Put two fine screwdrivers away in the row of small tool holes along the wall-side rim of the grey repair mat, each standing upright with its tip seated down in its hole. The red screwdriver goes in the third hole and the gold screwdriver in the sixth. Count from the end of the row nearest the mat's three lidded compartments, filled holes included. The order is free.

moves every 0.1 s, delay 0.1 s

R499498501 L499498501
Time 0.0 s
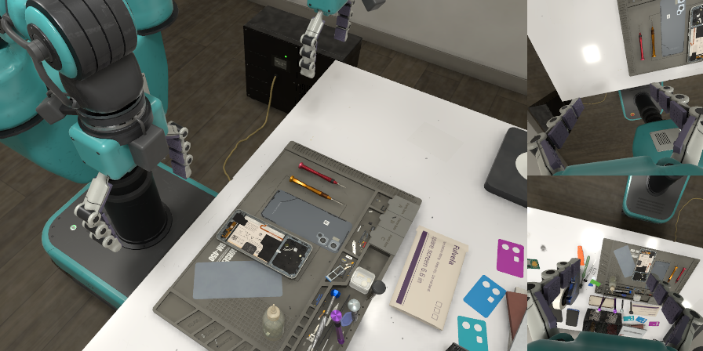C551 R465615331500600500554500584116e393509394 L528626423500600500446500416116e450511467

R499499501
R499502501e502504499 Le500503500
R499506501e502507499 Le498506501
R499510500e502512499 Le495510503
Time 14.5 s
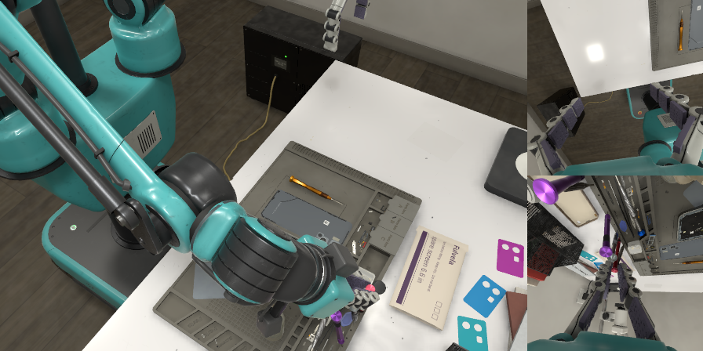C551 R535648318557579523463500593013e425557366 L540626442500600500446500416116e442537475

hold
R500500500500500500510
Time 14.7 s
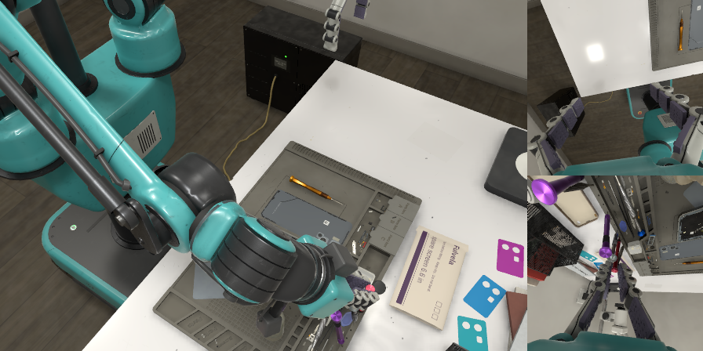C551 R535648318557579523463500593013e425557366 L540626442500600500446500416116e442537475

R500500500500500500504
R499498500
R498495500
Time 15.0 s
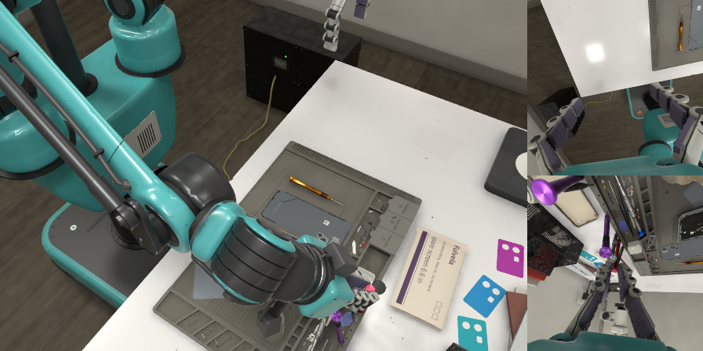C551 R535648318557579523463500593014e425557366 L540626442500600500446500416116e442537475

R495488502
R492480505
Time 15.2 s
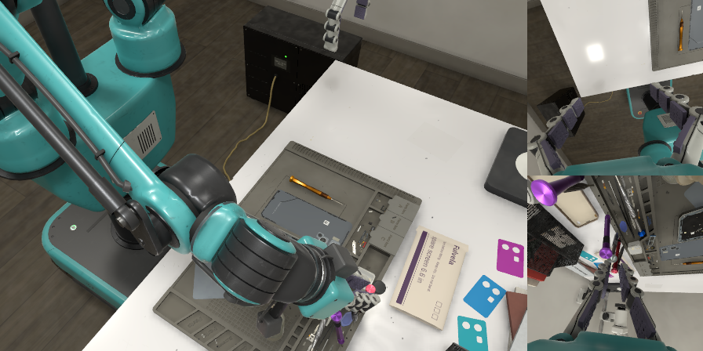C551 R535648318557579523463500593017e425557366 L540626441500600500446500416116e442537475

R488475512499499500500
R484472523496497501500
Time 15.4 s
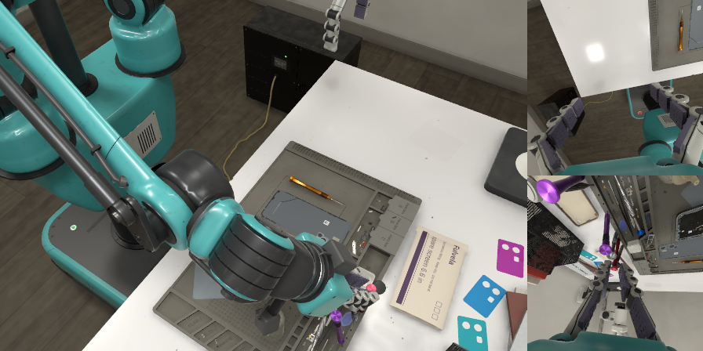C551 R535646318557579523463500593017e424556367 L540626441500600500446500416116e442537475

R481475536490491502509
R479481549482484503500
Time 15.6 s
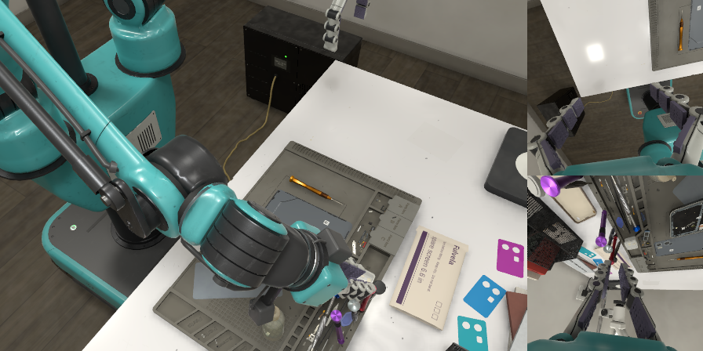C551 R532642320557579522462501593017e421553370 L540626441500600500446500416116e442537475

R480489555474475505500
R482497556467468506500
